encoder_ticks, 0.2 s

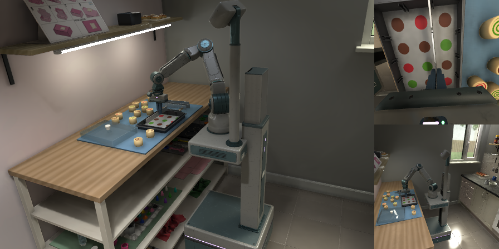R joints -122 -44 -100 121 -51 61 -41, 466 20 69, 0 1 -100, 100 2 0, 2. Torso joints 488. Base. Camera -559 1552 781, 44 -80 -40, -89 -46 -6
655,1545,915,3428,1471,2744,1576,2,488,0,0,2048

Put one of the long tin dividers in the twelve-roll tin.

643,1542,900,3428,1462,2740,1586,0,488,0,0,2048
